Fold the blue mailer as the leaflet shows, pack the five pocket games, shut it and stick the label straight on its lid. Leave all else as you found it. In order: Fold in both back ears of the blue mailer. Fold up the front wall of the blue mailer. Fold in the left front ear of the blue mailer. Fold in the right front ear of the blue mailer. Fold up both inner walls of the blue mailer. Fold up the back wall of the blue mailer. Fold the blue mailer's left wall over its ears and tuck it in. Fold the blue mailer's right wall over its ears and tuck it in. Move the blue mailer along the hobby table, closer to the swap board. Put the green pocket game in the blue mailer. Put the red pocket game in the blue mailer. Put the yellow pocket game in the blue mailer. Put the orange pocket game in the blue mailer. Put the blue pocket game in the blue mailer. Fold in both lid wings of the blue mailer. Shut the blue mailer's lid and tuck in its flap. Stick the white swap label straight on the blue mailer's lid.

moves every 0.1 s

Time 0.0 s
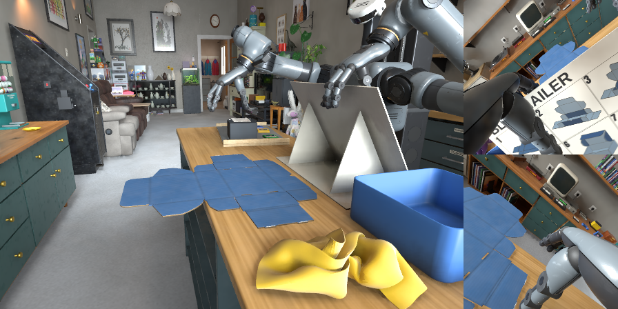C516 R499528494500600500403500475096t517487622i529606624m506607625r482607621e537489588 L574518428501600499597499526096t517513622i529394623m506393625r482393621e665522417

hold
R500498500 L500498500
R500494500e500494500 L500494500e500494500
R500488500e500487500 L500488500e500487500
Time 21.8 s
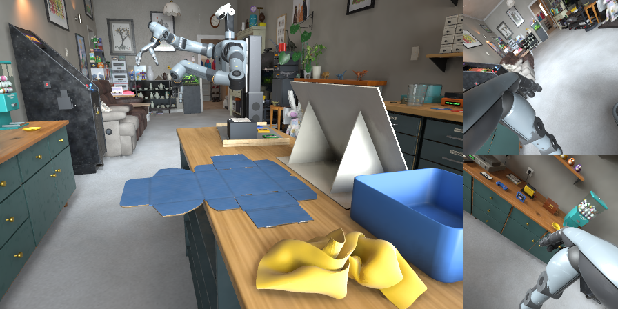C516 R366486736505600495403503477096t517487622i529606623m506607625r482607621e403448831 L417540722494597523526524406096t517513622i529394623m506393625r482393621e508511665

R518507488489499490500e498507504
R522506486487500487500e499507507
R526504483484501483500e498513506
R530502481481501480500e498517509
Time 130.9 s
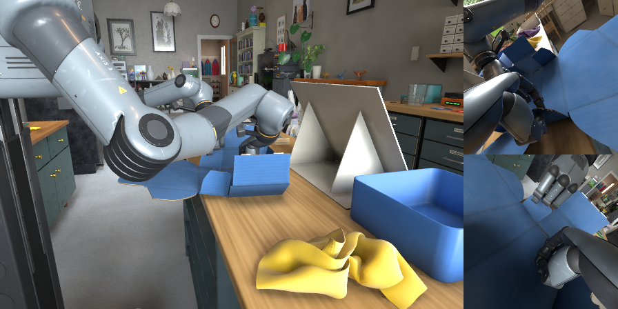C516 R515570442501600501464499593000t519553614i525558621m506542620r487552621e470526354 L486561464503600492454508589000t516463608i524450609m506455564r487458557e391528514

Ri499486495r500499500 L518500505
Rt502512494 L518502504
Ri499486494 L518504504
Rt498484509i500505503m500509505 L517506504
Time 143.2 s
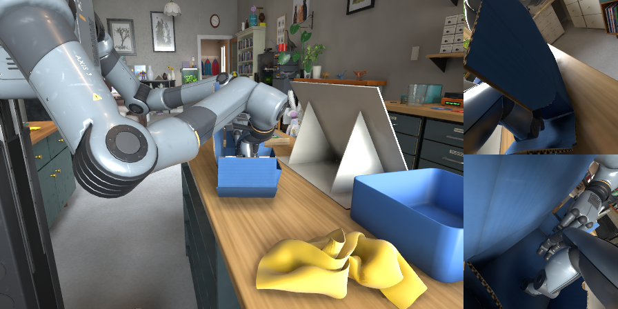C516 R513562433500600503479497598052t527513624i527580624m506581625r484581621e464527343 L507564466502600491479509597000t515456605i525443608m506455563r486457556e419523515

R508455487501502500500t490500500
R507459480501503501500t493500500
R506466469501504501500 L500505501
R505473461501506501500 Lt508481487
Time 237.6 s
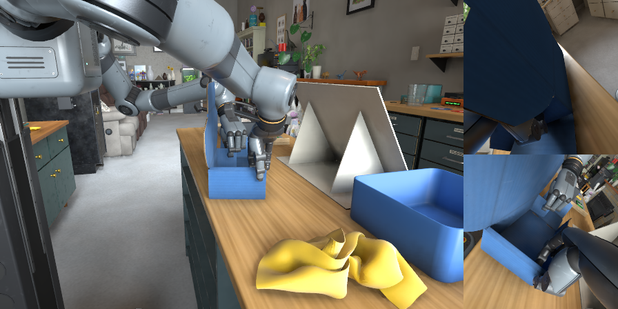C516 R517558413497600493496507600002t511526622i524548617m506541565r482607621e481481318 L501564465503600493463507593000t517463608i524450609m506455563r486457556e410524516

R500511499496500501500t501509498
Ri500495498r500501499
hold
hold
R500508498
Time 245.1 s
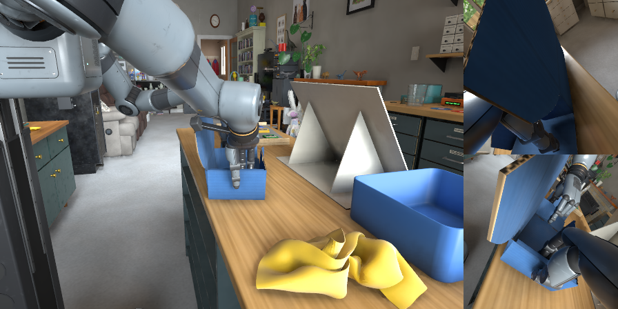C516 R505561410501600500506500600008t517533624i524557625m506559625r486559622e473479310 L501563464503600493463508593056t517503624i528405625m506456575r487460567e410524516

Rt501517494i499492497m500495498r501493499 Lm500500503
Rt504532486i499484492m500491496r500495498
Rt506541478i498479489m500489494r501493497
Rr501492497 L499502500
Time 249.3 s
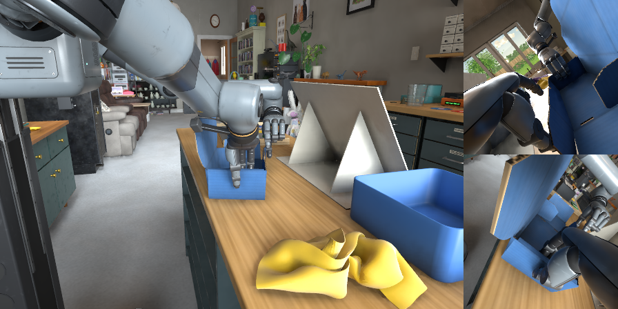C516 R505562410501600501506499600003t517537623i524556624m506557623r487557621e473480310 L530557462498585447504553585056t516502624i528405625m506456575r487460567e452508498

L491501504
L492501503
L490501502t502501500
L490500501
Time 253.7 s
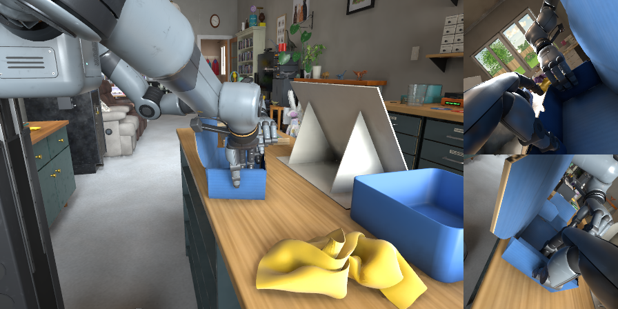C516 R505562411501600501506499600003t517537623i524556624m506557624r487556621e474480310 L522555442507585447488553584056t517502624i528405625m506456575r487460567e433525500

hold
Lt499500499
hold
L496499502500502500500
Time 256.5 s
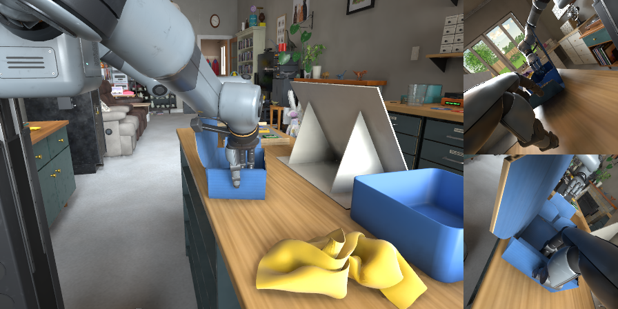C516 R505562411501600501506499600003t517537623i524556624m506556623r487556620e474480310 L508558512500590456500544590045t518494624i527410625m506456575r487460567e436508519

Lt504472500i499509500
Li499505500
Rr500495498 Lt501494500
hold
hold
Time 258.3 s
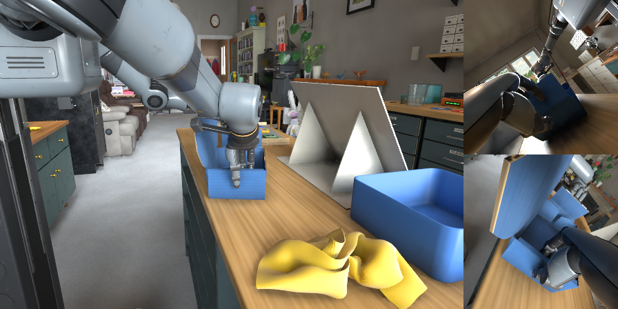C516 R505562411501600501506499600003t517537623i524556624m506556624r487556620e474480310 L508556479497567426502574567018t521471624i527418624m506456575r487460567e434518510

L499502475503500500500i500499499
L500500480509500500500i500499500
L500498484512500500500i500500501
L500497486514500499500i500502502
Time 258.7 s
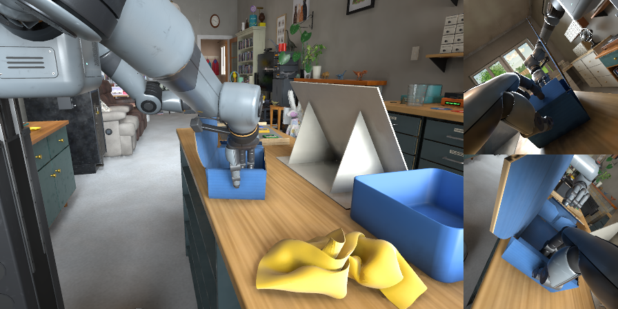C516 R505562411501600501506499600003t517537623i524556624m506556624r487556620e474480310 L508555472497575434503566575019t521471624i527416624m506456575r487460567e430522509

L500497487514500499500i500504502
L499498488514500500500i500505502
L500499488515500500500i500505500
L500500489515500499500i500505499e497497507
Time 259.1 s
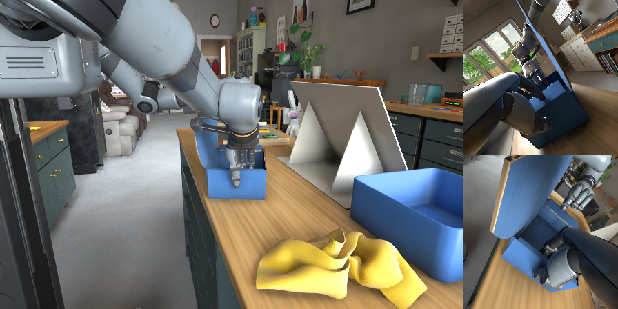C516 R505562411501600501506499600003t517537623i524556624m506556624r487556620e474480310 L508554467498589455503546589017t521471624i527420626m506456575r487460567e427522511

L500500489515500499500i500498498
L500500490514500500500i501494498
L500501491513500500500i501492498
L501501492512500499500i501493498
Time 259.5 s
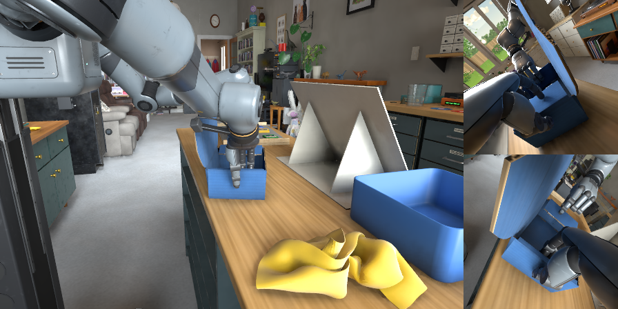C516 R505562411501600501506499600003t517537623i524556624m506556624r487556620e474480310 L507554463498596474504526596020t521471624i527414623m506456575r487460567e427521513

L501501493513500499500i500497499
L501503495515500499500i500502501
L500504496516500499500i499508503
L501502498511500500500
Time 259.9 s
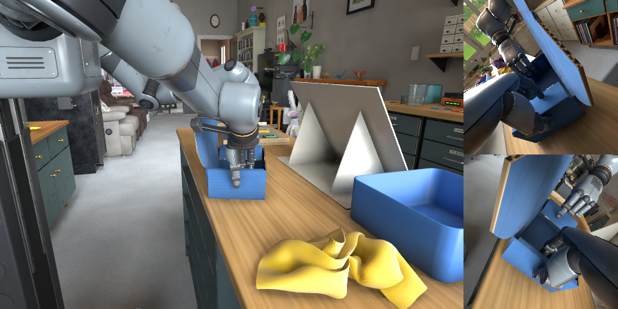C516 R505562411501600501506499600003t517537623i524556624m506556624r487556620e474480310 L507555462500600495504505600019t521471624i527416625m506456575r487460567e429519514

L501501499504500500500i499508502
Ri498477488 Li499509501
hold
Lt500497499i499505498
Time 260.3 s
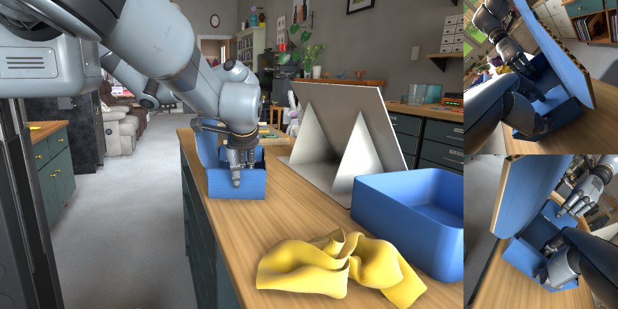C516 R505562411501600501506499600003t517537623i524556624m506556623r487556620e474480310 L507555462500600496504504600018t521473624i526422626m506456575r487460567e429518514

Lt501495498i501495498
Lt501492497i501492498
L501502498t501491497i501492498
L501504495502500500500
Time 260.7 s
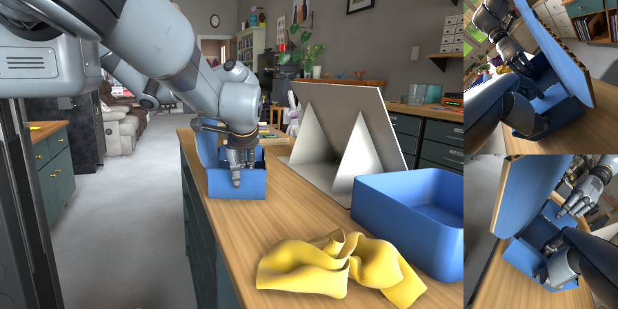C516 R505562411501600501506499600003t517537623i524556624m506556623r487556620e474480310 L507556462500600497504503600018t522469622i527415623m506456575r487460567e429518514

L501505494t499503502i500503501
L500507494502500500500t499505503i499508502
L500507496502500500500
Lt500499501i499508502
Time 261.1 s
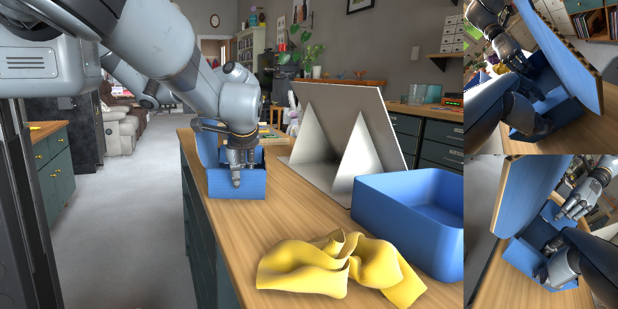C516 R505562411501600501506499600003t517537623i524556624m506556623r487556620e474480310 L507557460500600500504500600022t521476625i526421625m506456575r487460567e430519513

Lt501493499i500503501
L501501500t501489497i500499501
hold
Lt500496498i500500498
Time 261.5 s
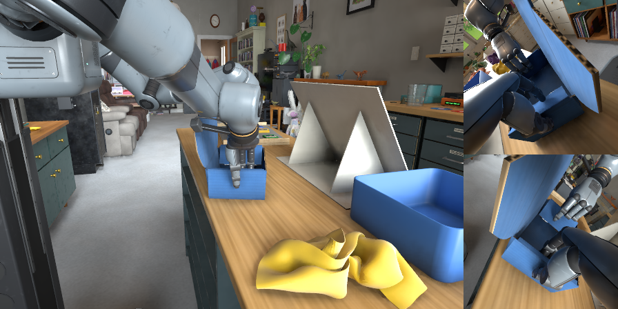C516 R505562411501600501506499600003t517537623i524556624m506556623r487556620e474480310 L507558461500600500504500600019t521473624i526421626m506456575r487460567e430519513

Lt500495498i498515499
Lt501493497
Lt501490497
Lt501487497i499507499
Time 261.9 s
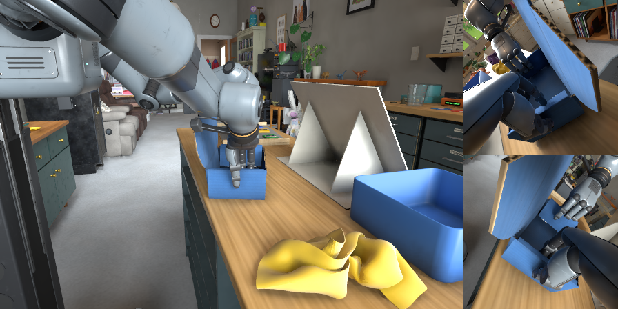C516 R505562411501600501506499600003t517537623i524556624m506556623r487556620e474480310 L507558461500600500504500600014t521474623i525432626m506456575r487460567e430519513

Lt502484496
Lt503482496
hold
hold
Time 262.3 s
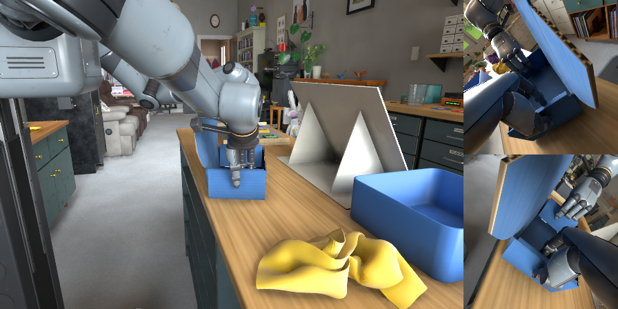C516 R505562411501600501506499600003t517537623i524556624m506556623r487556620e473480310 L507558461500600500504500600010t521470623i525432626m506456575r487460567e430519513

hold
L500503496
L500506496
L501507496
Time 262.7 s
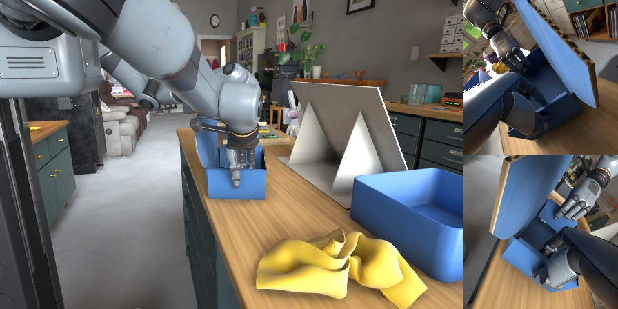C516 R505562411501600501506499600003t517537623i524556624m506556623r487556620e474480310 L507558461500600500504500600009t522470623i525433626m506456575r487460567e429519513

Rt506536482r500496498 L501507496
hold
L500505496
hold
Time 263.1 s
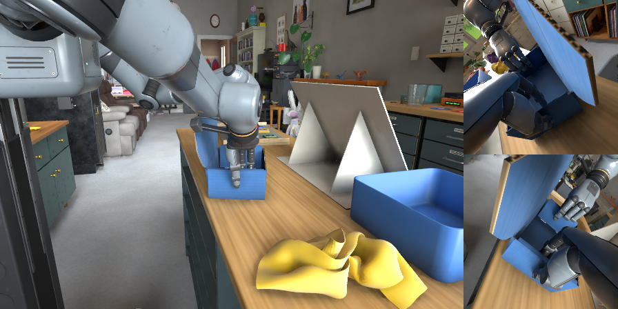C516 R505562411501600501506499600003t517536623i524556624m506556623r487556620e474480310 L508559461500600500504500600008t522469623i525434625m506456575r487460567e429519513

hold
L500505497493500501500
L500506498486500502500
L501507498483500502500t499502501
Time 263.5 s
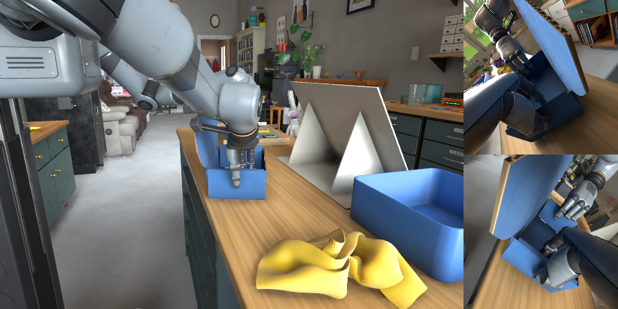C516 R505562411501600501506499600003t517536623i524556624m506556623r487556620e474480310 L508559462499599488504512599009t522470623i525434625m506456575r487460567e428520513

L501509498484500501500t499504501
L501511498489500501500t499504501
L500512499494500502500t500498500i500504499
L500511500t501491499i500506499
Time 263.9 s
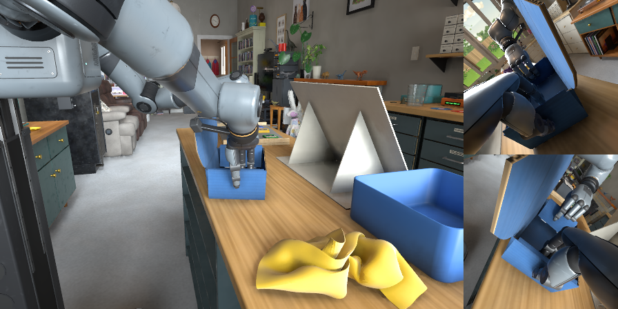C516 R505562410501600501506499600003t517537623i524556624m506556623r487557620e474480310 L508561460499597474504526597017t521479625i525436625m506455574r487459565e427522511

L500512501t502484497i500507498
L500513501
hold
Rr500497499 Lt501490498
Lt502484497
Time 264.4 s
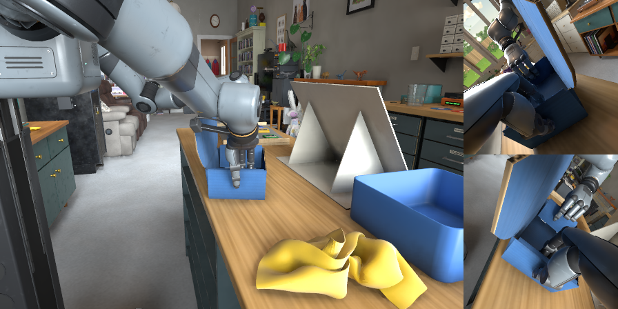C516 R505562410501600501506499600003t517537623i524556624m506556623r487557620e474480310 L508561460500597475505525597015t521478625i525438624m506455574r487459565e427522511

L500512501500499502500t503479495
L500512500503499502500t503474493
L500513499507499502500t504470490
L500514499510499502500t504467489
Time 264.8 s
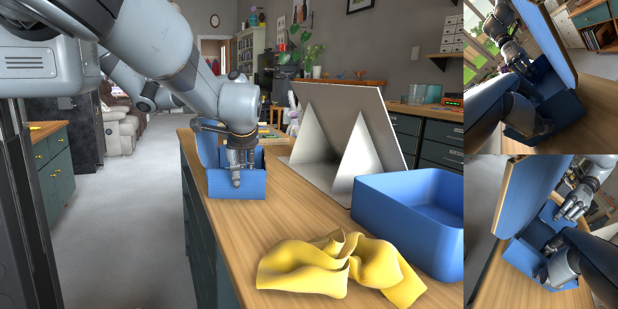C516 R505562410501600501506499600003t517537623i524556624m506556623r487557620e474480310 L508561460501598482505518598013t522475624i525438624m506455574r487459565e427521512

L500515498510499503500
L499515497510499503500
L499515497509499502500t500497500
L499515497505499503500t500496499
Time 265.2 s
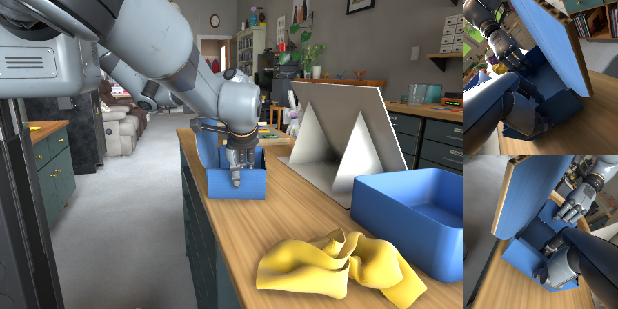C516 R505562411501600501506499600003t517537623i524556624m506556623r487557620e474480310 L508562461502600499504501600009t522473624i525439624m506455575r487459563e429520512

hold
L499512500500499503500t501491498
L500510502t502485497
Lt502480496
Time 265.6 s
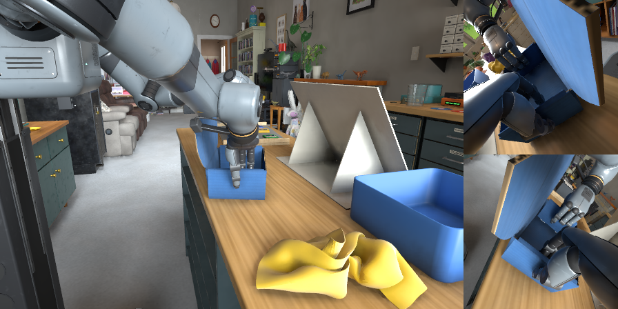C516 R505562410501600501506499600003t517537623i524556624m506556623r487557620e473480310 L508563460501600501504499600013t521477625i525440623m506456575r487459565e429520512

hold
L500508501500501502500
L498509500503507501500t500493498
L497509500506512501500t501489498
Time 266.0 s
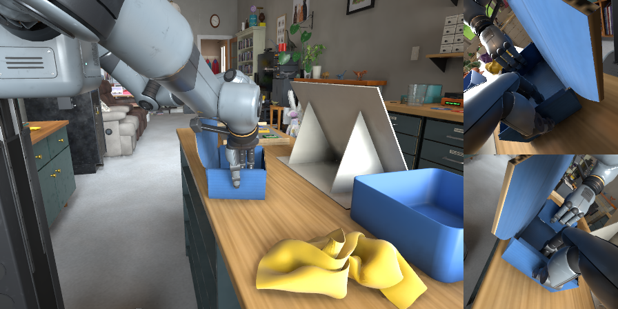C516 R505562410501600501506499600003t517537623i524556624m506556623r487557620e473480310 L507564460502600504509496599011t521475625i525439624m506456575r487459566e431519512

L496508499507512501500t501487497
L496506499507510500500t502484496
L497506499505507500500t502482495
Lt503480495
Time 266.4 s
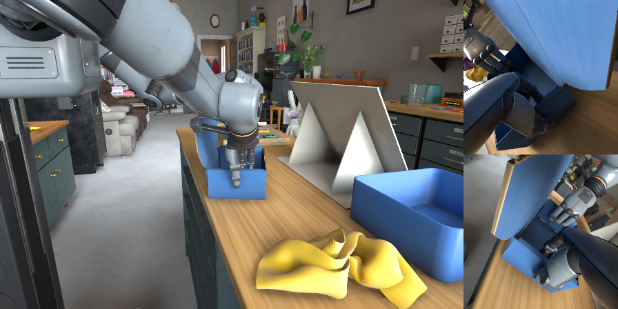C516 R505562410501600501506499600003t517537623i524556624m506556623r487557620e473480310 L507565460504599513524486596010t521473624i525439624m506456575r487460567e434517511

hold
hold
hold
Lt499500500i499512497
Li499516493
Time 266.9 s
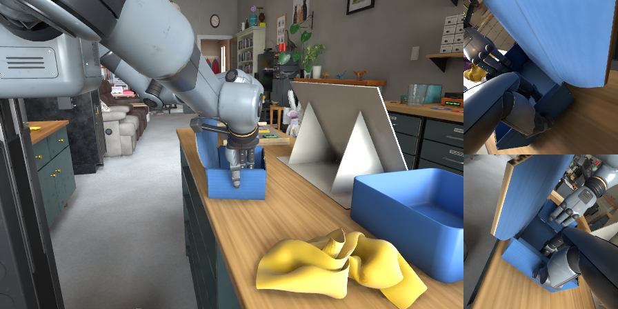C516 R505562410501600501506499600003t517537623i524556624m506556623r487557620e473480310 L507565460504599513524486596008t522472624i525439624m506456575r487460567e434517511

hold
L499503501500500500500t501494499i499512494
L500502502t501489498
Lt502483497
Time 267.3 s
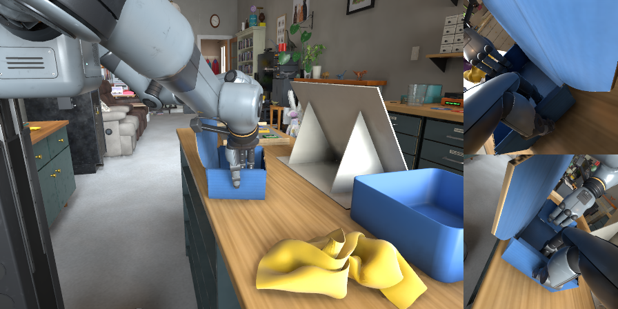C516 R505562410501600501506499600003t517537623i524556624m506556623r487557620e473480310 L506566459504599513524486596011t521477625i524444622m506456575r487460567e434517511

Lt502479495
hold
Lt499496499
Lt500494498
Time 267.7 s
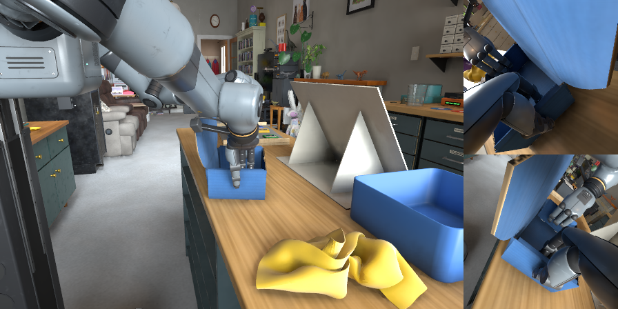C516 R505562410501600501506499600003t517537623i524556624m506556623r487557620e473480310 L506566460504599513524486596009t521474624i524443622m506456575r487460567e434517511

Lt500492498
Lt501487497
L500502501t502483497
L500505501500502500500t502480496
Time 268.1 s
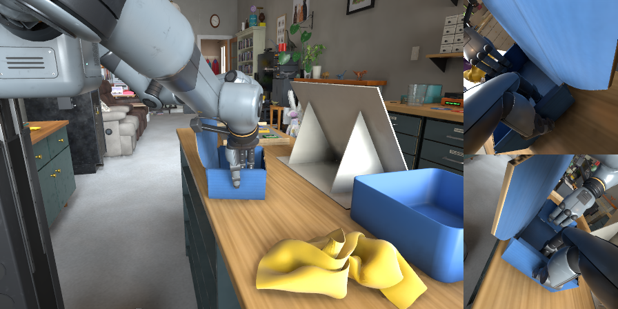C516 R505562410501600501506499600003t517537623i524556624m506556623r487557620e473480310 L506566460504599513524486596009t521475624i524444622m506456575r487460567e434517511

L499508501500504500500
L499510500499504501500
L499511500498503502500
L499509499
